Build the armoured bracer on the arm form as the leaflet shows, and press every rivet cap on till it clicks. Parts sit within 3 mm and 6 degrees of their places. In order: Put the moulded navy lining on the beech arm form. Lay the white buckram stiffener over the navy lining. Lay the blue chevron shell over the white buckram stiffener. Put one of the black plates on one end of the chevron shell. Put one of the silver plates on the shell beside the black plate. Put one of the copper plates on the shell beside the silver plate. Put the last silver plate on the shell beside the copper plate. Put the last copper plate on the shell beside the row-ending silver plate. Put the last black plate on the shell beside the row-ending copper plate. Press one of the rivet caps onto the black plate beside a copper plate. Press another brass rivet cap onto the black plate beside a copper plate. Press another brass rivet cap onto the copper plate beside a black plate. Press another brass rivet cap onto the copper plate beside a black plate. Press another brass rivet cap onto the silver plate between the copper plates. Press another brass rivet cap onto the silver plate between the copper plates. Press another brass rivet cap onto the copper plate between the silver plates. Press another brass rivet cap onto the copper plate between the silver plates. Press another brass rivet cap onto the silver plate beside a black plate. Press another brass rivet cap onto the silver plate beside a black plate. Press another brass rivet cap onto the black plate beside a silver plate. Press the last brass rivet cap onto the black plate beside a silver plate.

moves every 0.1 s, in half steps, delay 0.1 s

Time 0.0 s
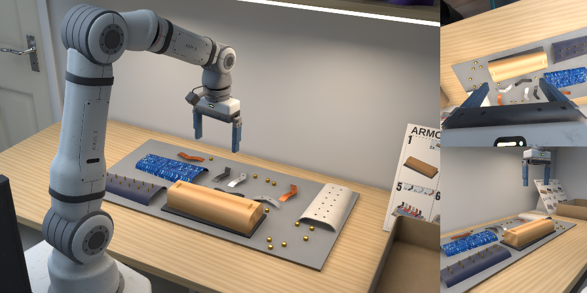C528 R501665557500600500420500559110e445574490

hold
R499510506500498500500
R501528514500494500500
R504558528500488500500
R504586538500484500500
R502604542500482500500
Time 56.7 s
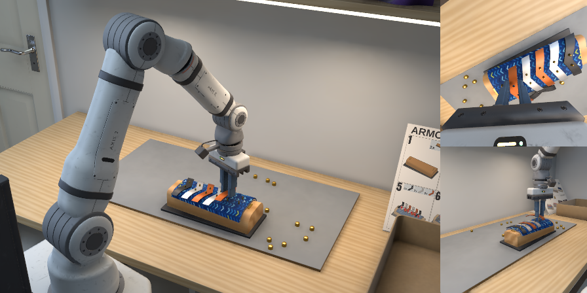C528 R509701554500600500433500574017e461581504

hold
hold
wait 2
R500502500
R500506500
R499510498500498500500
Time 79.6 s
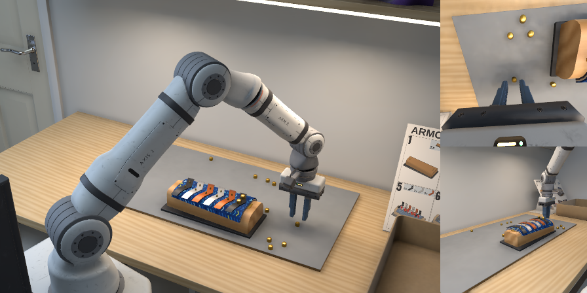C528 R558716549500600500410500544025e494603511

hold
hold
hold
R498514501
R498526501
R498528501
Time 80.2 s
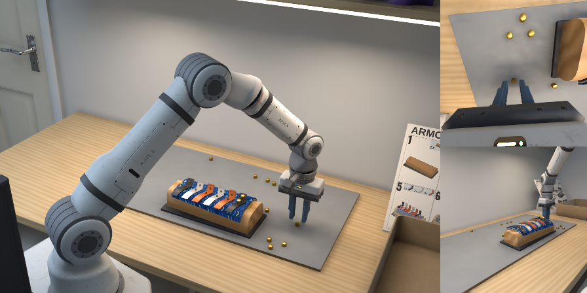C528 R558719549500600500410500544025e494604511

R500518500500500500475
R500508500
hold
hold
hold
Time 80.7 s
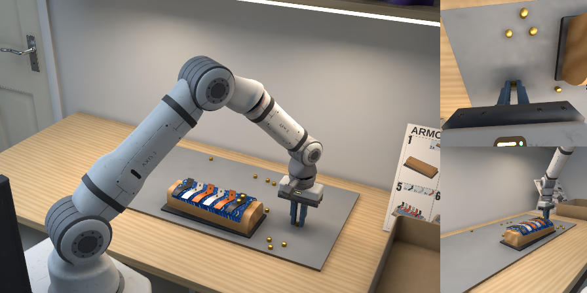C528 R558722549500600500410500544012e495606512

hold
R500496500
R498480501
R494460502
R478436505
R461422508
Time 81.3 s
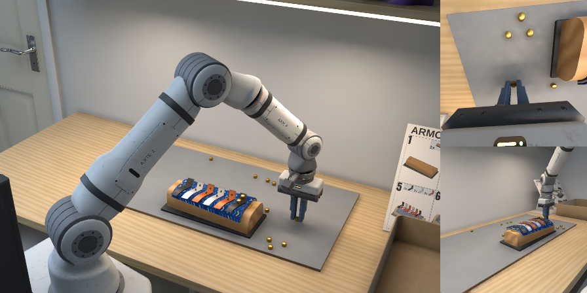C528 R557717550500600500410500544012e494604512

R436424512
R416436516
R398454522
R389470524
R389484524
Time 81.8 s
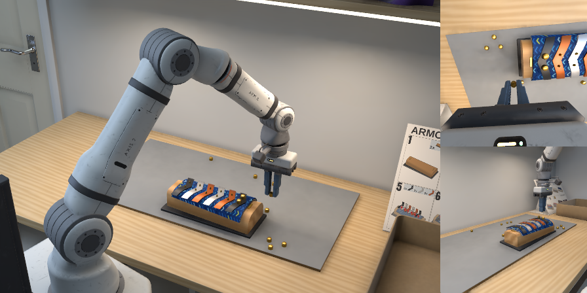C528 R536700554501600500410501544012e477590508

R395492522
R414500517
R439504513
R465508507
R481510505
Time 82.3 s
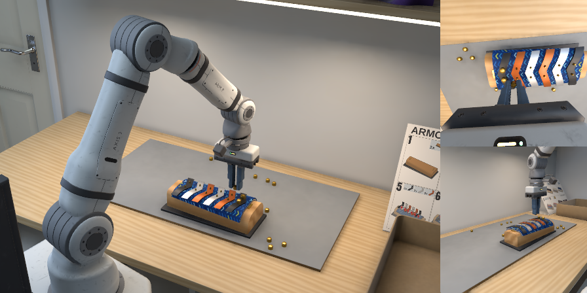C528 R514699559500600500410500544012e464583507

hold
R497502500
hold
hold
hold
R502508499
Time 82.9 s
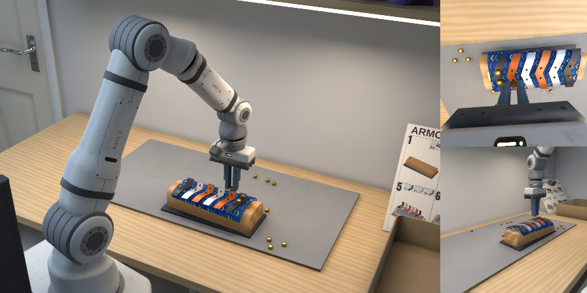C528 R512701559500600500410500544012e463583507

R502516499
R500520500
R500518500
R499516498
R499516498
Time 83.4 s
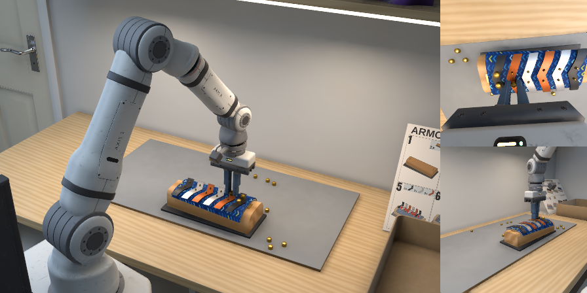C528 R512704559500600500410500544012e464584509

hold
hold
R499508498
R500502500498500501510
R500500500500500500507
hold
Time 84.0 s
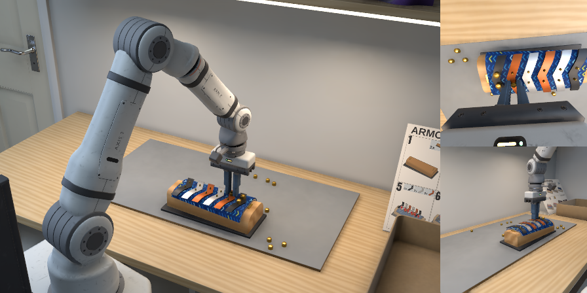C528 R512705559500600500410500544012e465584509

hold
R500496500
R502482499
R507466492500500500506
R529468472
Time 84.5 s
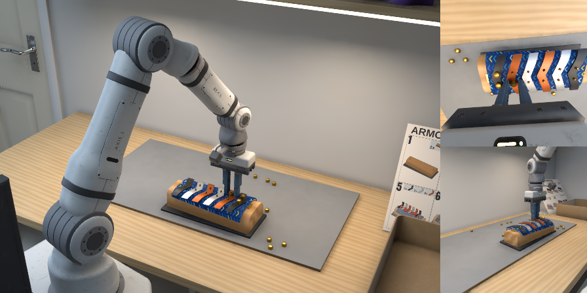C528 R512703559500600500410500544019e464584508

R553480451
R575494430
R588504421
R589516416
R586528419
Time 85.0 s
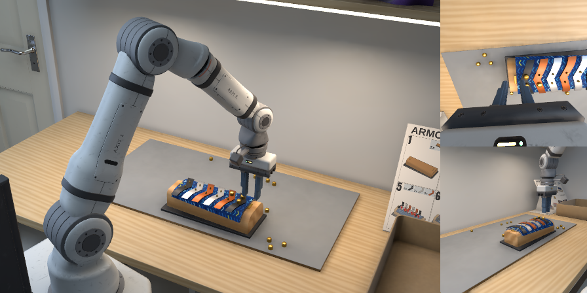C528 R527699545500600500410500544025e469583502

R578544428
R564558439
R542562459
R523554477
R509538493
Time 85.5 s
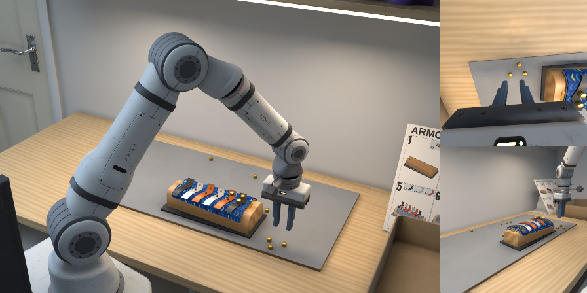C528 R545711528500600500410500544025e483590498

R503524498
R500512500
hold
hold
hold
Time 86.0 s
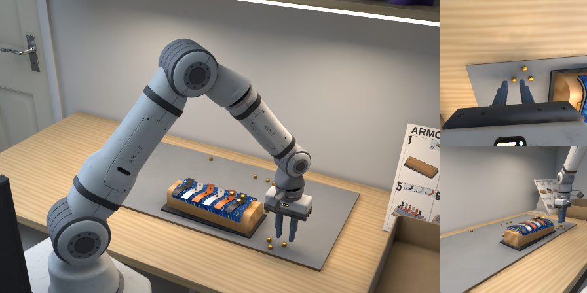C528 R546717527500600500410500544025e487593500

hold
R500514500
R498528501
R498528501
R498518501500502500475
R500508500
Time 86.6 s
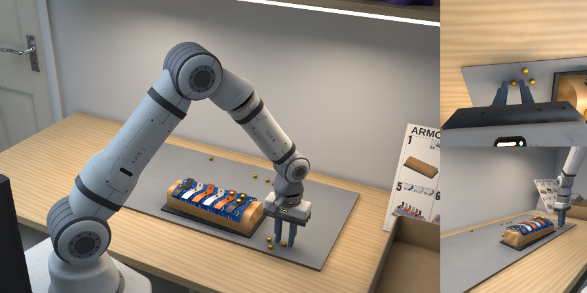C528 R546722527500600500410500544025e489595501

R500504500500500500500
hold
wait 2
R499496498
R498480501
R495460504
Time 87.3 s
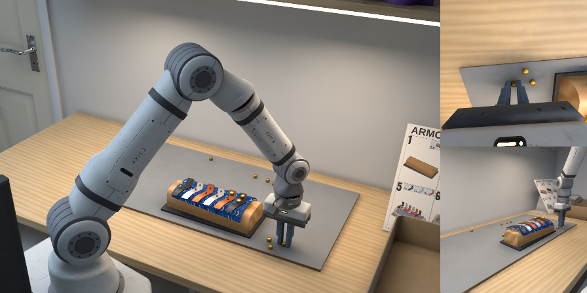C528 R546722527500600500410500544012e489595501

R484438512
R469422522
R449422535
R432436549
R416454559
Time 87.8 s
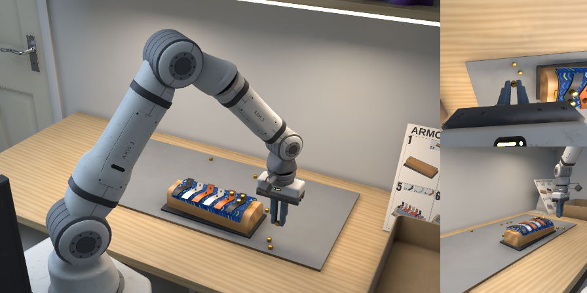C528 R540706532501600500410501544012e478587499

R410468564
R408484565
R412494562
R430502550
R450504534
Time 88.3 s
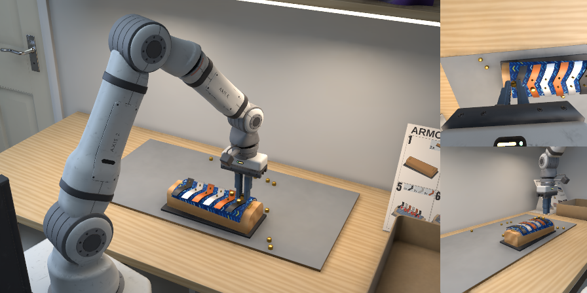C528 R517699548501600500410501544012e463581502

R473508521
R486510511
R494508505
hold
hold
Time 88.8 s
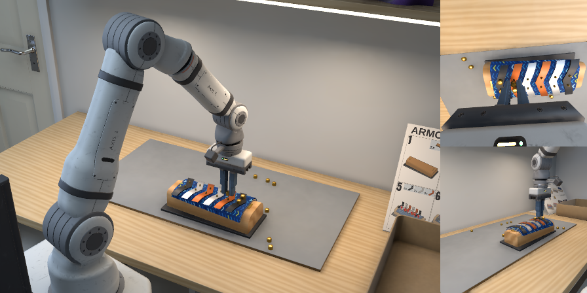C528 R510701554500600500410500544012e461581504

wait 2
R500506500
R500514500
R500520500
R500520500
R500518500
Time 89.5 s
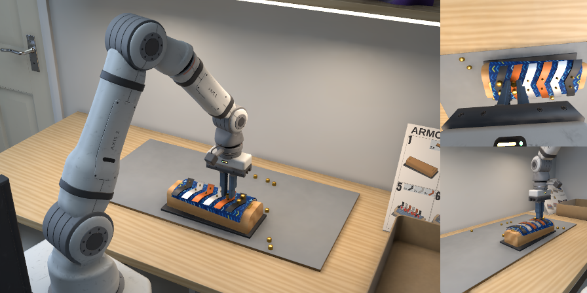C528 R509703554500600500410500544012e462582505

R500514500
R500514500
hold
hold
R500508500
R500502500498500501510
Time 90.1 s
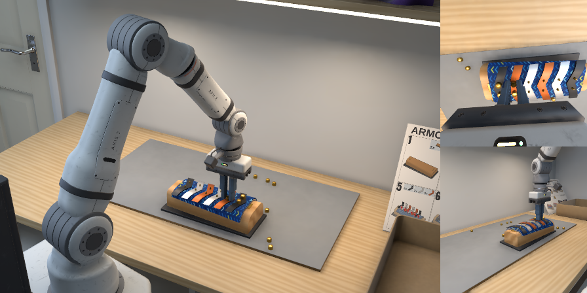C528 R509705554500600500410500544012e463582506

R500500500498500501507
hold
hold
R500496500
R500480500
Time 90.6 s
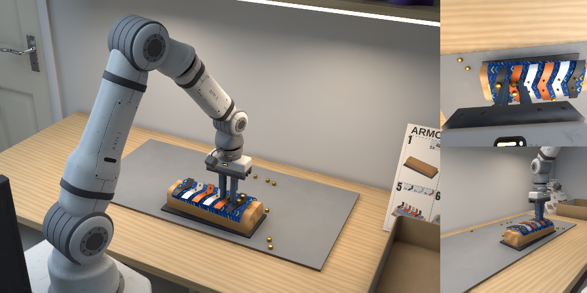C528 R509705554500600500410500544019e463582506

R507466502502500499506
R526468510502504499500
R550482519500510500500
R580494531498514501500
R598500537500516500500
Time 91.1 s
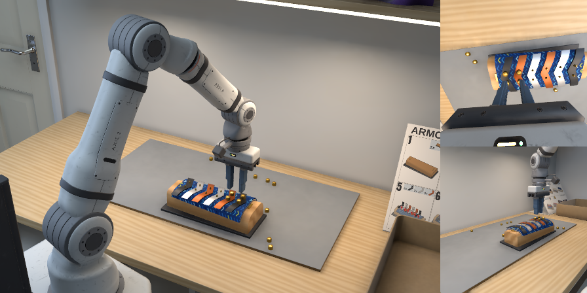C528 R517699557500600500412500548025e463582505

R591506535500516500500
R575516527500514500500
R550544519500510500500
R533572512502506499500
R518574506
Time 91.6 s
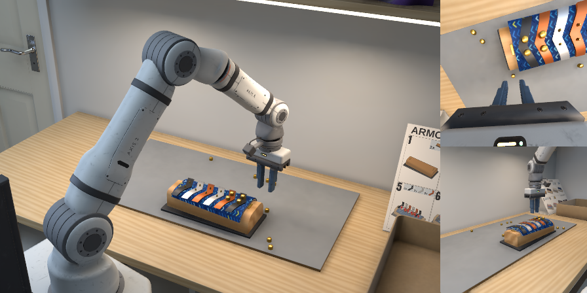C528 R537705564499600500419500558025e478593514

R507558502
R500536500
R499522498
R500510500
hold
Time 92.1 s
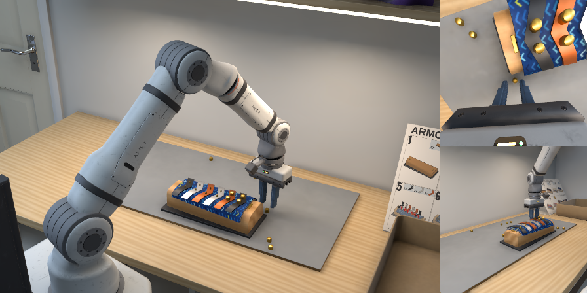C528 R538717564500600500419500559025e483599518

hold
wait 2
R498514504
R498526507
R498528507
R500518503
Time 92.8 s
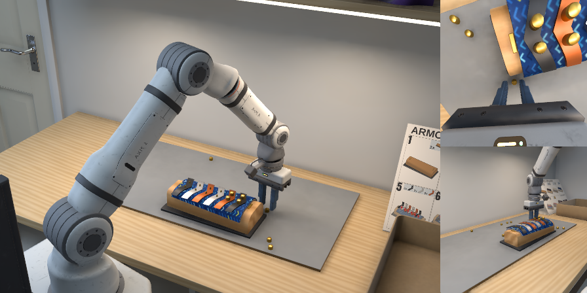C528 R538720565500600500419500559025e485601520

R499508498
hold
hold
R500500500500500500475
hold
